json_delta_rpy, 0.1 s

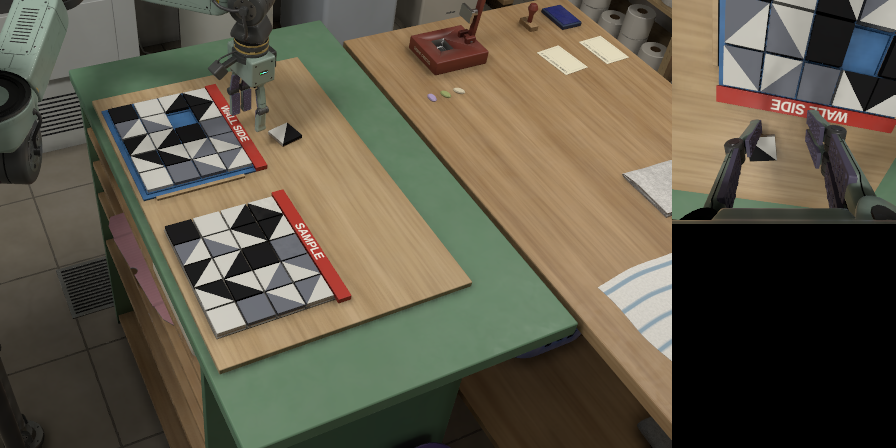R 686 70 69, -1 0 -100, -18 98 0, 56. Base. Camera 179 -1138 1081, 37 61 -70, 89 -45 8

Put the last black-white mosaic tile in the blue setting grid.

{"arm": {"position": {"x": 15.0, "y": -6.2, "z": -3.7}, "rotation": {"roll": 0.0, "pitch": 0.0, "yaw": 0.8}}}
